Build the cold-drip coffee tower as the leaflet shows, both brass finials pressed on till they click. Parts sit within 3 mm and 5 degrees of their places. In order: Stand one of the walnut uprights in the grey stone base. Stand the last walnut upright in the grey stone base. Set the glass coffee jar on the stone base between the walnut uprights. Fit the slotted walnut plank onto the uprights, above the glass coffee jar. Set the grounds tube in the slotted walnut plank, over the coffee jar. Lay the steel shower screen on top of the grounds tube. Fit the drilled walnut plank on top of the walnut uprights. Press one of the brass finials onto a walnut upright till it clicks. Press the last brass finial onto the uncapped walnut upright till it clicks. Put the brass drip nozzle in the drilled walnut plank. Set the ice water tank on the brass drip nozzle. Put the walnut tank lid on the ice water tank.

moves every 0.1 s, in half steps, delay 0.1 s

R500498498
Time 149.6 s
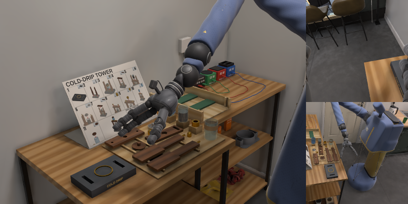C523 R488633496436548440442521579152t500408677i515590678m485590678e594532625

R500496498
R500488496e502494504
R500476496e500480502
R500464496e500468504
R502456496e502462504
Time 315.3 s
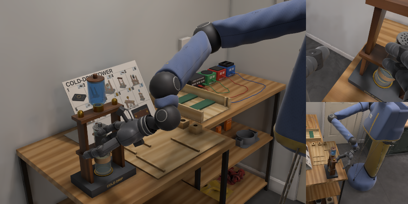C523 R456647504415547526529499596095t500441676i515558678m485558678e556585597

R498494504
R500496502
hold
R500498500
hold
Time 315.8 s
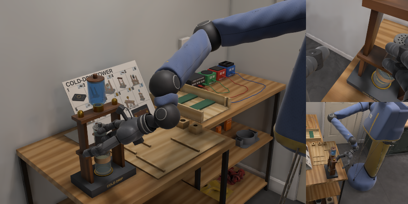C523 R455646506415547526529499596095t500441676i515558678m485558678e556583598

hold
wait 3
R502498500
hold
hold
hold
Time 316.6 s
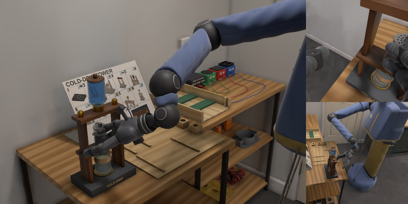C523 R455646506415547526529499596095t500441676i515558678m485558678e556582598

R503498486
R513498473
R532500466
R552500463
R566498463500502500500
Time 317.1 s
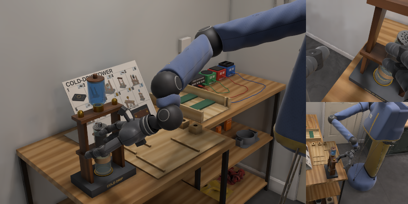C523 R458646502416547526529499596095t500441676i515558678m485558678e558591596

R568498466
R555500471
R535496478
R517500487
hold
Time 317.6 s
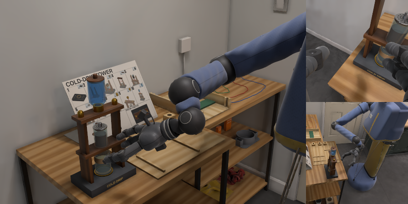C523 R473646495416547526529500596095t500440676i515558678m485558678e571616590

hold
R502498498500502500500
hold
hold
hold
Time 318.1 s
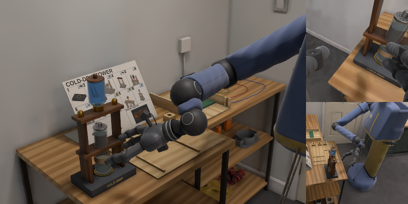C523 R474646495416547527530500595095t500440676i515558678m485558678e572619589

hold
hold
hold
hold
hold
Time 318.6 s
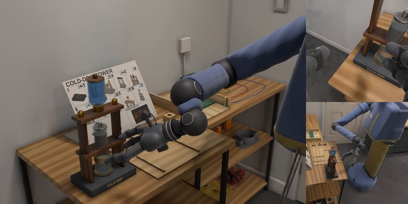C523 R474646495416547527530500595095t500440676i515558678m485558678e572618589

hold
hold
hold
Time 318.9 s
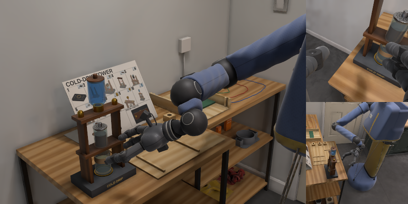C523 R474646495416547527530500595095t500440676i515558678m485558678e572618589

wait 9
R500498496
done
